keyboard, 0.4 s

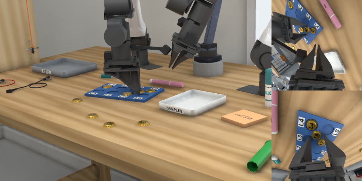R -17 357 1290, -2 100 0, -3 0 -100, 43. L 86 291 1275, -48 88 3, 88 48 -3, 7. Camera 379, -2 27 96, 100 7 0

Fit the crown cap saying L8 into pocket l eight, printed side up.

R> a1 f2 s1 x14
